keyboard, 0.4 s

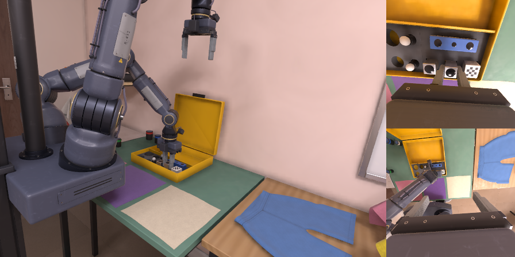R 12 -35 877, 0 100 0, 80 0 -60, 110. L -80 451 963, 0 100 0, 79 0 -61, 28. Base. Camera 502, 2 27 96, 100 -8 0

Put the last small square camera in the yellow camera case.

L> f7 x4
